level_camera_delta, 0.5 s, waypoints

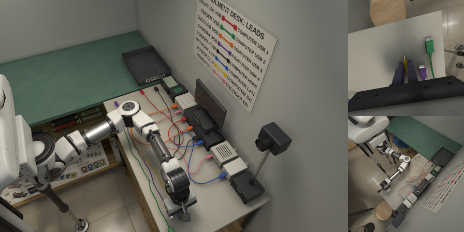R 36 962 338, 8 98 -15, -88 0 -47, 10. Base. Camera 976, 0 75 66, 100 -1 0

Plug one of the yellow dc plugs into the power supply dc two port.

R509464516500485500490 B500500500
